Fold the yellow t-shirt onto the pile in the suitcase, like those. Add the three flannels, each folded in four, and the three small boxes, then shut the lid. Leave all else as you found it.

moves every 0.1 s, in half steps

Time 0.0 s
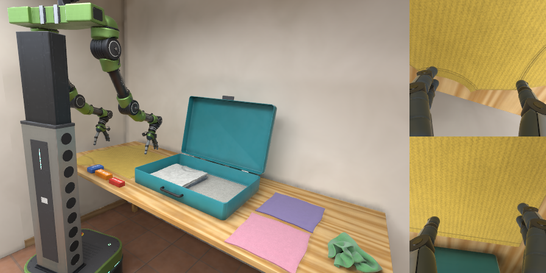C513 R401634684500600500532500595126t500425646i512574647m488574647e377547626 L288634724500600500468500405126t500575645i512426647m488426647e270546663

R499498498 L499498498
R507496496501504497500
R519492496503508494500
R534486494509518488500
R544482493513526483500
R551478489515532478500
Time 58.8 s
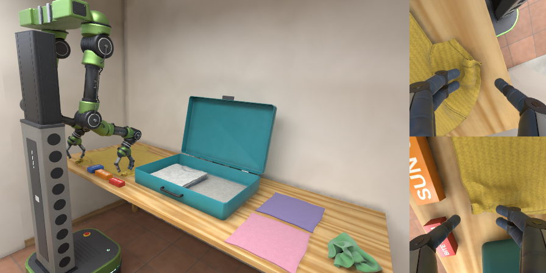C513 R376645607500600500562500579059t500462645i512538647m488538647e349556550 L272645652500600501411500455057t500537645i512463646m488462646e244549596

R496496498500452500500i500499500m500499500 L500498500500482500500t500500501
R497496499500452500500t500504500i500497500m500497500 L499496498499482498500i500501500m500502500
R497496499500452500500t500501500i500499500m500499500 L499496498500484500500t500499500i500501500m500500501
R499498498500458500500i500499500m500499500 L499498498500486500500t500496499i500503500m500503500
R499498498500466500500i500499500m500499500 L500498500500488500500t500499499i500502500m500501500
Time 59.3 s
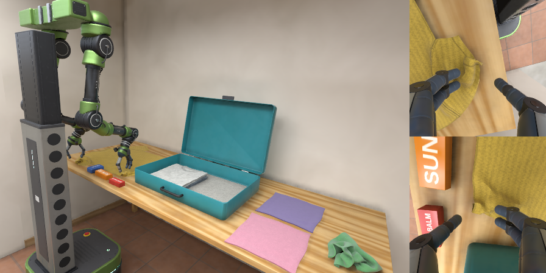C513 R375644607500600500534500594055t500464645i512536647m488536647e351556550 L272644651500600500417500445056t500536646i512464647m488463647e246550596

R499498498 Li500501500
hold
hold
hold
hold
R498514497502500499500t500502500i500498500m500498500 L499514498502506499500i500501500m500501500
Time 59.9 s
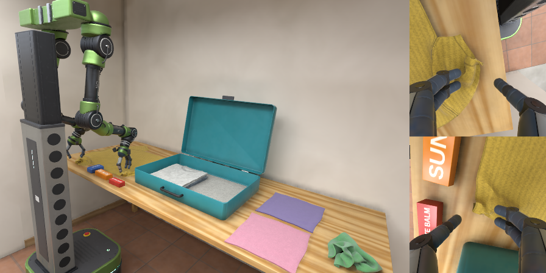C513 R375644607500600500525500597055t500464645i512536647m488536647e351556549 L272644652500600500419500442055t500536645i512464647m488464647e247550596

R496530493503500498500t500508499i500494499m500494499 L499530498501510497500
R494542490506500499500t500502500i500498500m500498500 L501542497502514496500t500496500i500503500m500503500
R494544490t500511498i500491499m500491499 L501544497502514496500t500500501i500501500m500501500
R497540490t500499500i500499500m500499500 L502540499t500496500i500503500m500503500
R497536495502500499500 L500536500t500501500i500499500m500501500
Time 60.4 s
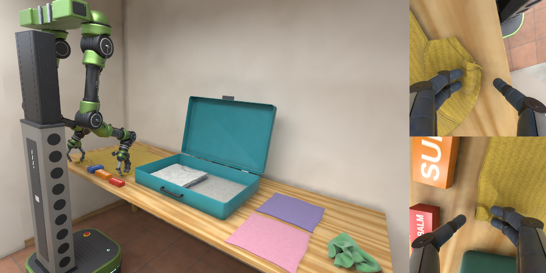C513 R374651605501600503525497597040t500472644i512529646m488529646e351556549 L272651651502600501415502448051t500534646i512466647m488466647e247550597

R499528498 L500528500i500499500m500499500
R500522500 L499522498500502500500i500499500m500499500
R500518500 L500518500
R499516498 L499516498
hold
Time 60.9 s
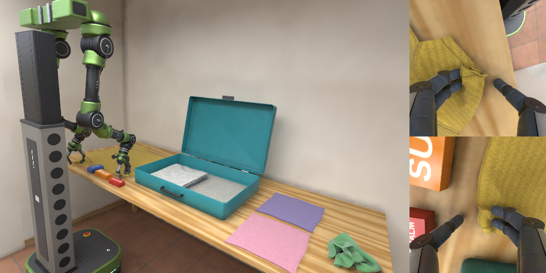C513 R374655605501600504525496597046t500468645i512531646m488530646e352556550 L272655651502600502414503449052t500535645i512466647m488466646e248551599

R499510498m500502501
Rt500500501
L500508500
hold
Ri500500501m500502502
Rt500502501i500498501m500499502 Lt500498501i500503500m500502501
R501510502t500504500i500497500m500498501 L503508501t500495500i500504500m500503500
R500510504t500511498i500492498m500493499 L506508503t500489498i500509499m500509499
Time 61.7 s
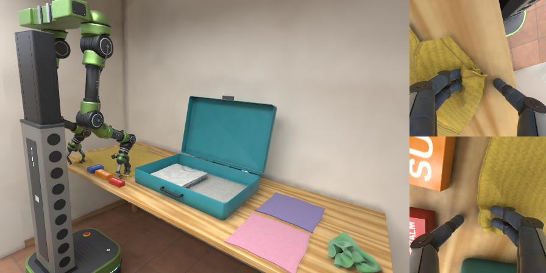C513 R374655605501600503525496597045t500468646i512530647m488530646e352556551 L272655651502600502414503449051t500534645i512467647m488466646e248551599

R502512508t500519494i500486496m500486497 L510508506t500478494i500516496m500517497
R503510510t500520494i500485496m500484497 L511508507t500476493i500518495m500519496
R502508508t500517494i500485496m500484497 L507506505t500482494i500516496m500517497
R501506506t500507499i500491499m500491499 L509504504t500510505i500495503m500496503
R500504504t500500502i500497501m500497501 L508502502t500510506i500494504m500494504
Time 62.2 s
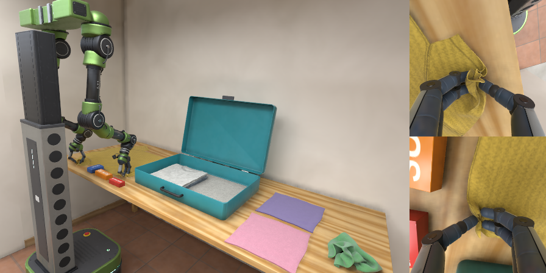C513 R375656608502600504525496597003t500492639i512512642m488513642e353557552 L274656653502600502414503449010t500512640i512485643m488485642e248552601

R500504504t500496503i500501502m500500502 L509502504t500506504i500496503m500495503
R500504507t500495503i500503502m500503503 L509504504t500501502i500498502m500496503
R501504509t500493504i500506503m500505504 L510506506t500504502i500496502m500495503
R501504509t500492503i500507503m500507504 L510506506t500498500i500500501m500499502
R501504509t500495503i500505503m500506504 L510506506t500492498i500505499m500504500
